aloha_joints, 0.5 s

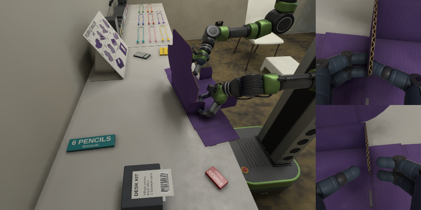R joints -2 -5 94 53 -63 51, 570 -116 62, 70 11 -71, 16 -99 0, 23, tips 0 -21 129, 12 20 131, -12 20 130. L joints -10 -10 91 44 -37 68, 546 123 15, 69 12 -71, 17 -99 0, 0, tips 0 7 128, 12 -7 130, -12 -7 130. Torso joints 748. Base. Camera 754 655 571, -4 -73 -68, -100 8 -3
[-0.183, -0.174, 1.593, 0.765, -0.644, 1.188, 0.00, 0.000, 0.007, 0.128, 0.012, -0.007, 0.130, -0.012, -0.007, 0.130, -0.028, -0.090, 1.649, 0.920, -1.097, 0.894, 0.19, 0.000, -0.021, 0.129, 0.012, 0.020, 0.131, -0.012, 0.020, 0.130, 0.748, 0.000, 0.000, 0.000]

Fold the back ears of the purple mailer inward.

[-0.181, -0.172, 1.586, 0.774, -0.646, 1.182, 0.00, 0.000, -0.005, 0.121, 0.012, 0.004, 0.123, -0.012, 0.008, 0.117, -0.029, -0.093, 1.656, 0.917, -1.094, 0.893, 0.45, 0.000, -0.045, 0.145, 0.012, 0.043, 0.145, -0.012, 0.043, 0.145, 0.748, 0.000, 0.000, 0.000]
